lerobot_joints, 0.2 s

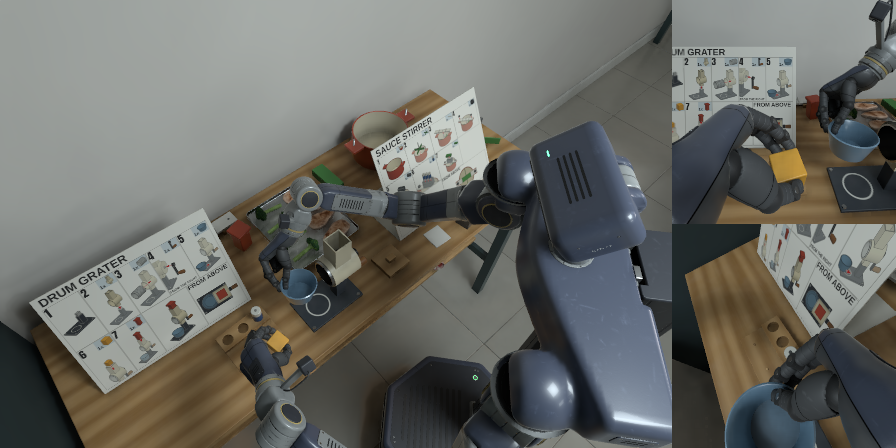R joints 26 49 -42 77 60 -83 36, 565 -68 153, -32 63 -71, 94 11 -33, 0, tips 15 40 124, 23 51 126, 5 53 125, -10 43 56, -22 42 51. L joints 51 51 -63 89 89 -62 0, 532 95 205, -13 -66 -74, -87 43 -23, 31, tips 15 -22 124, 24 -69 126, 6 -69 125, -10 -43 55, -22 -42 51. Torso joints 641. Base. Camera 333 457 1173, 10 -58 -81, -99 -16 -1
{"right_j1.pos": 26.3, "right_j2.pos": 49.1, "right_j3.pos": -41.5, "right_j4.pos": 76.9, "right_j5.pos": 59.7, "right_j6.pos": -82.6, "right_j7.pos": 36.1, "right_grip.pos": 0, "right_thumb_x.pos": 14.6, "right_thumb_y.pos": 40.1, "right_thumb_z.pos": 124.1, "right_index_x.pos": 23.3, "right_index_y.pos": 51.1, "right_index_z.pos": 125.7, "right_middle_x.pos": 4.8, "right_middle_y.pos": 53.1, "right_middle_z.pos": 124.9, "right_ring_x.pos": -10.3, "right_ring_y.pos": 43.0, "right_ring_z.pos": 55.9, "right_little_x.pos": -22.0, "right_little_y.pos": 41.9, "right_little_z.pos": 50.8, "left_j1.pos": 51.1, "left_j2.pos": 51.4, "left_j3.pos": -62.6, "left_j4.pos": 89.4, "left_j5.pos": 89.4, "left_j6.pos": -62.0, "left_j7.pos": 0.4, "left_grip.pos": 33, "left_thumb_x.pos": 15.2, "left_thumb_y.pos": -22.5, "left_thumb_z.pos": 124.4, "left_index_x.pos": 24.0, "left_index_y.pos": -68.6, "left_index_z.pos": 125.5, "left_middle_x.pos": 5.6, "left_middle_y.pos": -69.0, "left_middle_z.pos": 125.0, "left_ring_x.pos": -9.8, "left_ring_y.pos": -43.3, "left_ring_z.pos": 55.4, "left_little_x.pos": -22.1, "left_little_y.pos": -41.7, "left_little_z.pos": 50.7, "t1.pos": 640.6, "forward.pos": 0.0, "left.pos": 0.0, "turn_left.pos": 0.0}

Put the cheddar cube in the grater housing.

{"right_j1.pos": 27.0, "right_j2.pos": 45.6, "right_j3.pos": -42.8, "right_j4.pos": 73.0, "right_j5.pos": 61.5, "right_j6.pos": -81.8, "right_j7.pos": 24.5, "right_grip.pos": 0, "right_thumb_x.pos": 19.5, "right_thumb_y.pos": 67.1, "right_thumb_z.pos": 111.1, "right_index_x.pos": 19.6, "right_index_y.pos": 36.3, "right_index_z.pos": 119.1, "right_middle_x.pos": 5.2, "right_middle_y.pos": 42.2, "right_middle_z.pos": 119.4, "right_ring_x.pos": -10.7, "right_ring_y.pos": 42.5, "right_ring_z.pos": 55.6, "right_little_x.pos": -21.6, "right_little_y.pos": 41.9, "right_little_z.pos": 50.7, "left_j1.pos": 51.1, "left_j2.pos": 51.4, "left_j3.pos": -62.6, "left_j4.pos": 89.4, "left_j5.pos": 89.4, "left_j6.pos": -62.0, "left_j7.pos": 0.4, "left_grip.pos": 17, "left_thumb_x.pos": 16.6, "left_thumb_y.pos": -32.0, "left_thumb_z.pos": 122.5, "left_index_x.pos": 23.5, "left_index_y.pos": -62.9, "left_index_z.pos": 124.4, "left_middle_x.pos": 5.9, "left_middle_y.pos": -65.0, "left_middle_z.pos": 123.8, "left_ring_x.pos": -10.0, "left_ring_y.pos": -42.7, "left_ring_z.pos": 55.5, "left_little_x.pos": -21.6, "left_little_y.pos": -41.2, "left_little_z.pos": 51.6, "t1.pos": 640.7, "forward.pos": -0.1, "left.pos": -0.1, "turn_left.pos": 0.0}
